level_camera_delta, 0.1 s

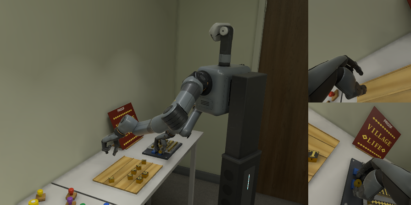R 55 772 1636, -1 100 2, -72 -2 69, 28, tips 16 25 123, 26 69 125, 6 69 124, -13 40 66. L -228 679 1401, -3 100 2, 98 4 -22, 16, tips 16 -24 123, 25 -68 125, 6 -44 75, -13 -40 66. Base. Camera 1613, 1 27 96, 100 -2 0

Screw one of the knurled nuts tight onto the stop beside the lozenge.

R500499501499444500501t500500500i500500500m500500500r500500501 L500500500500500500501t500500500i500500500m500500500r500500500 B500500500
